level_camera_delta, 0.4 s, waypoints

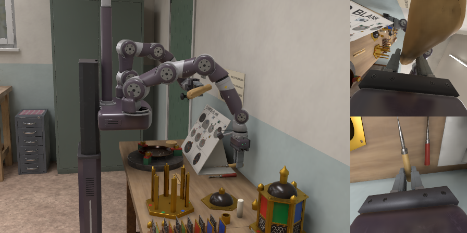R 299 560 1578, 1 100 0, -25 1 97, 17. L 141 282 1940, 31 2 -95, -1 -100 -2, 43. Base. Camera 1470, 1 22 98, 100 -3 0

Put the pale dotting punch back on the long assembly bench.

R498520497500500500483 L500500500500500500490 B500500500
